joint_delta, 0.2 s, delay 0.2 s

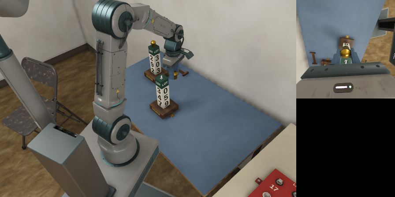R joints 11 12 1 117 0 51 -90, 469 -70 294, 1 0 -100, -99 17 -1, 31. Torso joints 572. Base. Camera -317 -431 985, 60 40 -69, 47 -88 -10

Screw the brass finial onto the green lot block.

R443524552473482505482470 B500500500
